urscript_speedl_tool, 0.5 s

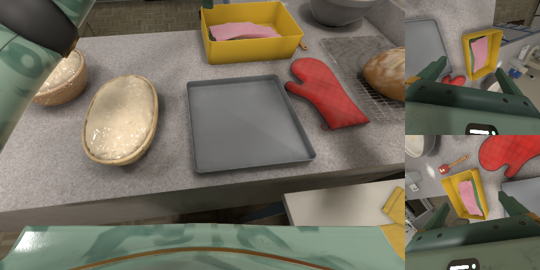R 294 121 467, -1 89 45, 3 45 -89, 110. L 20 123 429, 11 85 52, 17 -53 83, 110. Base. Head 0 60. Camera 415, 0 87 50, 100 0 0

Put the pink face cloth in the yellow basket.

speedl(in_tool([0.007, 0.021, -0.035, -0.03, 0.00, 0.00]), a=5) # right
rq_move(0) # right
speedl(in_tool([0.007, -0.019, -0.038, 0.05, 0.01, -0.01]), a=5) # left
rq_move(0) # left
set_base([0.000, 0.000, 0.000])
set_head([0.00, 0.00])
